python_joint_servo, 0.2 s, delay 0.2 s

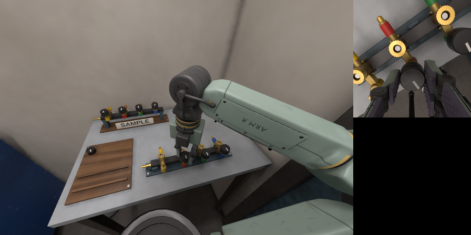R joints 104 106 -52 137 -51 102 80, 446 -122 115, 0 0 -100, -62 -79 0, 31. Torso joints 585. Base. Camera 237 -26 467, 73 -23 -64, -30 -95 0
arm.servo_j([1.815, 1.852, -0.908, 2.387, -0.887, 1.776, 1.404])
arm.gripper.move(0.031)
torso.move(0.585)
base.move(0.000, 0.000, 0.000)

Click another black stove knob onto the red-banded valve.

arm.servo_j([1.814, 1.831, -0.951, 2.418, -0.928, 1.751, 1.404])
arm.gripper.move(0.022)
